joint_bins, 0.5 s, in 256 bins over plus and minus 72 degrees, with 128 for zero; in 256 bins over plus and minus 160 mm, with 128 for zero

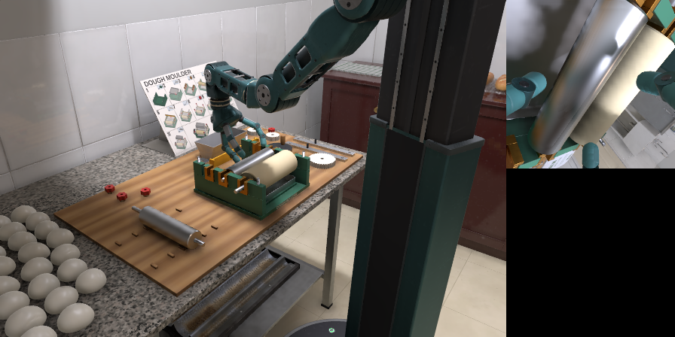R joints 80 40 57 -1 -99 166, 125 -410 137, -27 61 -74, -29 68 67, 95, tips 0 -55 153, 49 28 152, -49 28 152. Torso joints 715. Base. Camera 639 608 644, -42 -79 -44, -88 47 -1

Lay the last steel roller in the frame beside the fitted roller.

127 128 128 129 127 127 158 128 130 128 126 127 128 130 127 128 128 128 128 128
